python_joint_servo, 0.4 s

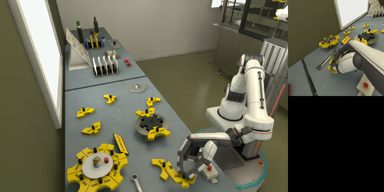R joints -56 29 74 -83 73 133, 659 523 103, 64 45 -63, 57 -82 0, 0, tips 31 55 177, 31 84 176, 8 57 91, -14 53 83, -30 53 77. Torso joints 277. Camera 893 895 700, -19 -82 -55, -97 24 -3
arm.servo_j([-0.972, 0.511, 1.284, -1.445, 1.273, 2.324])
arm.gripper.move(0.000)
arm.move_thumb(0.031, 0.055, 0.177)
arm.move_index(0.031, 0.084, 0.176)
arm.move_middle(0.008, 0.057, 0.091)
arm.move_ring(-0.014, 0.053, 0.083)
arm.move_little(-0.030, 0.053, 0.077)
torso.move(0.277)

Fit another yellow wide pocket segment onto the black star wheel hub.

arm.servo_j([-0.936, 0.370, 1.431, -1.493, 1.416, 2.349])
arm.move_thumb(0.033, 0.074, 0.171)
arm.move_index(0.030, 0.070, 0.171)
arm.move_ring(-0.014, 0.053, 0.084)
